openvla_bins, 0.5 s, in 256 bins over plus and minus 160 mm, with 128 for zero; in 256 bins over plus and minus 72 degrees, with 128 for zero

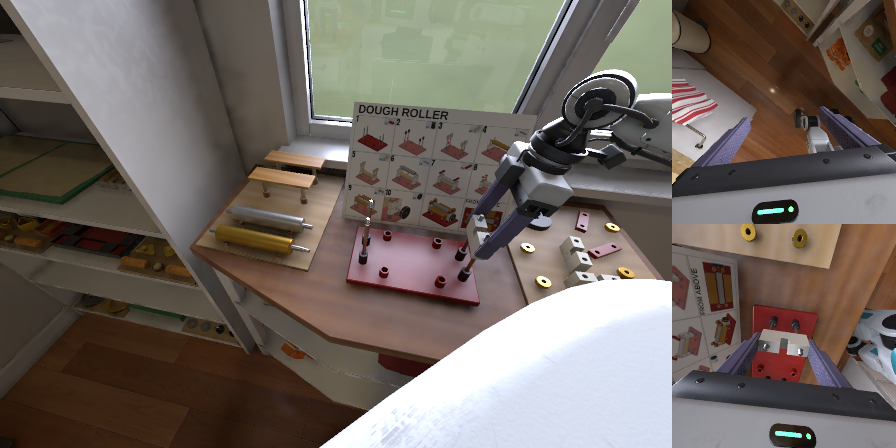R 283 20 504, -17 67 72, -21 69 -69, 83. L -439 211 212, 0 71 71, 80 -43 43, 128. Head -30 45. Camera 1363, 0 -71 -71

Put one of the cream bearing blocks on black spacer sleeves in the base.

128 157 157 128 128 128 146 128 128 128 128 128 128 255 128 128
